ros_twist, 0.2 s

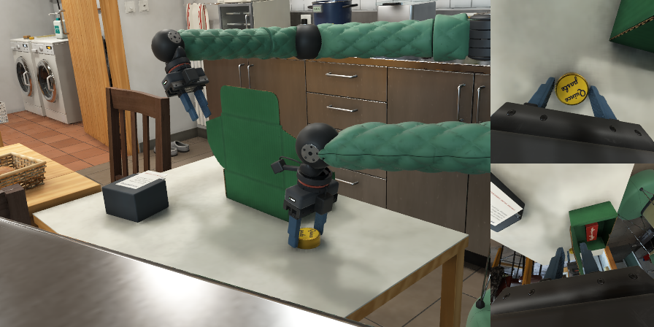R 889 -526 215, -7 56 -82, -99 -13 0, 30. L 881 -111 19, 3 -21 -98, -99 -13 0, 65. Camera 1503 698 529, -49 -81 -32, -84 54 -8

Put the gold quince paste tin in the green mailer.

right_twist: {linear: {x: 0.000, y: 0.000, z: 0.000}, angular: {x: 0.00, y: 0.00, z: 0.00}}
right_gripper: {position: 0.030}
left_twist: {linear: {x: 0.000, y: 0.003, z: 0.000}, angular: {x: 0.00, y: 0.00, z: 0.00}}
left_gripper: {position: 0.061}
